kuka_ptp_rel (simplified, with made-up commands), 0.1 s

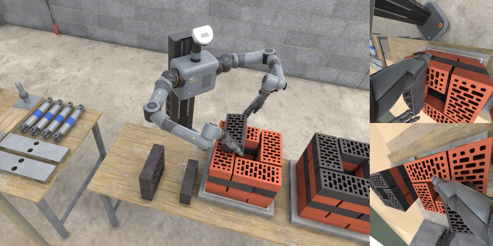R joints 72 64 -63 76 -44 57 -72, 664 -64 461, 16 99 4, 16 2 -99, 29, tips 58 103 74, 33 143 97, 6 153 101, -22 144 98. L joints 68 87 -57 109 -66 68 42, 534 172 388, 75 -26 -60, 66 37 66, 28, tips 58 -103 74, 33 -143 96, 6 -153 101, -22 -145 96. Torso joints 558. Base. Camera 1231 -805 1455, -58 38 -72, 50 86 5

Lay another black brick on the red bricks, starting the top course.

R: PTP_REL {A1 0.00, A2 0.03, A3 0.01, A4 0.05, A5 -0.01, A6 -0.02, A7 0.02}
R: SET_ring({ring_x 0.0, ring_y 1.0, ring_z -0.1})
L: PTP_REL {A1 -0.04, A2 0.10, A3 0.04, A4 0.02, A5 0.07, A6 0.00, A7 -0.08}
L: GRIP(28.3)
L: SET_ring({ring_x 0.1, ring_y 1.3, ring_z 0.0})
